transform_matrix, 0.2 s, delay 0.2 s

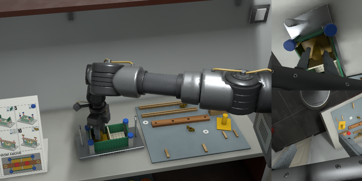R 381 -62 451, 0 0 -100, 0 100 0, 110. L 357 696 70, 0 0 -100, 94 -33 0, 32. Base. Camera -712 527 1066, 81 2 -59, 1 -100 -1
right matrix: -1.000 0.000 -0.001 0.381 0.000 1.000 0.001 -0.062 0.001 0.001 -1.000 0.451; gripper: 0.110
left matrix: 0.334 0.943 -0.002 0.357 0.943 -0.334 0.001 0.696 0.001 -0.002 -1.000 0.070; gripper: 0.032
base: 0.000 0.000 0.000

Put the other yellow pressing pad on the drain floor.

right matrix: -1.000 0.000 -0.001 0.381 0.000 1.000 0.001 -0.062 0.001 0.001 -1.000 0.450
left matrix: 0.334 0.943 -0.001 0.353 0.943 -0.334 0.001 0.694 0.000 -0.002 -1.000 0.098
